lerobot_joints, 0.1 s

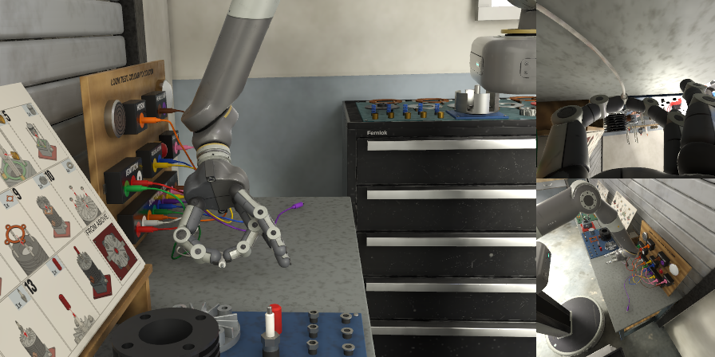R joints -15 69 -9 87 -98 -67 -33, 561 253 47, -24 62 -75, -97 -22 13, 2, tips 0 -15 159, 30 97 175, 0 11 161, -30 95 176. Torso joints 901. Base. Camera 275 1131 411, 22 -94 -24, -97 -22 -3
{"j1.pos": -14.9, "j2.pos": 68.6, "j3.pos": -9.0, "j4.pos": 87.1, "j5.pos": -97.7, "j6.pos": -67.2, "j7.pos": -33.1, "grip.pos": 1, "thumb_x.pos": 0.0, "thumb_y.pos": -15.0, "thumb_z.pos": 159.5, "index_x.pos": 30.3, "index_y.pos": 97.0, "index_z.pos": 175.3, "middle_x.pos": 0.0, "middle_y.pos": 10.5, "middle_z.pos": 160.7, "ring_x.pos": -30.3, "ring_y.pos": 95.3, "ring_z.pos": 176.0, "t1.pos": 901.4, "forward.pos": 0.0, "left.pos": 0.0, "turn_left.pos": 0.0}

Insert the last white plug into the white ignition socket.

{"j1.pos": -14.1, "j2.pos": 67.0, "j3.pos": -9.4, "j4.pos": 87.3, "j5.pos": -97.9, "j6.pos": -69.2, "j7.pos": -24.7, "grip.pos": 0, "thumb_x.pos": 0.0, "thumb_y.pos": 9.1, "thumb_z.pos": 140.8, "index_x.pos": 30.3, "index_y.pos": 95.3, "index_z.pos": 176.4, "middle_x.pos": 0.0, "middle_y.pos": -25.5, "middle_z.pos": 130.6, "ring_x.pos": -30.3, "ring_y.pos": 95.3, "ring_z.pos": 176.2, "t1.pos": 901.4, "forward.pos": -0.1, "left.pos": 0.0, "turn_left.pos": 0.0}
